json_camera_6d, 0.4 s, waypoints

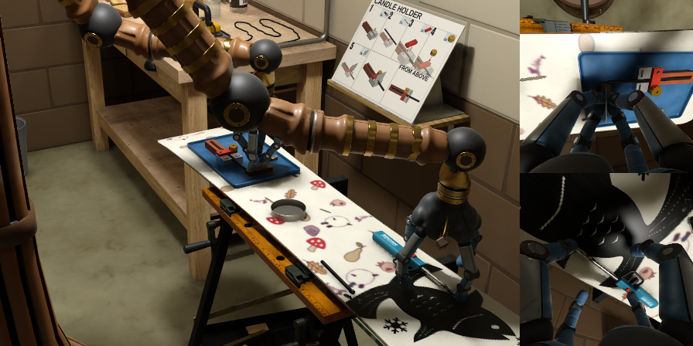R 355 195 1490, -5 84 54, -45 -50 74, 138, tips 0 -81 179, 70 0 179, 0 77 178, -70 0 179. L -9 -45 1909, -8 83 56, -96 -21 18, 4, tips 0 12 178, 12 -1 178, 1 -12 178, -11 1 178. Base. Camera 1654, 0 -90 -44
{"right": {"position": [0.355, 0.195, 1.490], "rotation": [-0.893, 0.201, -0.403, -0.447, -0.502, 0.740], "gripper": 0.138, "thumb": [0.000, -0.081, 0.179], "index": [0.070, 0.000, 0.179], "middle": [0.000, 0.077, 0.178], "ring": [-0.070, 0.000, 0.179]}, "left": {"position": [-0.009, -0.045, 1.909], "rotation": [-0.270, 0.520, -0.810, -0.960, -0.212, 0.184], "gripper": 0.004, "thumb": [0.000, 0.012, 0.178], "index": [0.012, -0.001, 0.178], "middle": [0.001, -0.012, 0.178], "ring": [-0.011, 0.001, 0.178]}, "base": [0.000, 0.000, 0.000]}

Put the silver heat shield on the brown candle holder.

{"right": {"position": [0.355, 0.185, 1.485], "rotation": [-0.893, 0.201, -0.403, -0.448, -0.495, 0.744], "gripper": 0.144, "thumb": [0.000, -0.085, 0.179], "index": [0.072, 0.000, 0.179], "middle": [0.000, 0.079, 0.179], "ring": [-0.073, 0.000, 0.179]}, "left": {"position": [-0.016, -0.071, 1.898], "rotation": [-0.277, 0.523, -0.807, -0.960, -0.194, 0.204], "gripper": 0.000, "thumb": [0.000, 0.003, 0.173], "index": [0.000, 0.002, 0.171], "middle": [-0.001, 0.001, 0.171], "ring": [0.002, -0.001, 0.170]}, "base": [0.000, 0.000, 0.000]}
